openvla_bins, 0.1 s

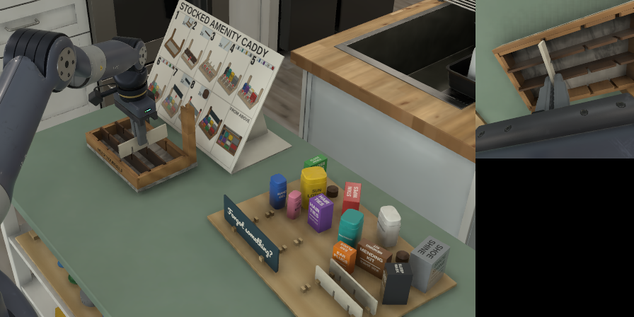R -227 -47 1570, 4 79 61, -62 -46 63, 3. Base. Camera 963, 0 -81 -59

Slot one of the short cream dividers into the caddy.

128 129 129 128 128 128 0 128 128 128
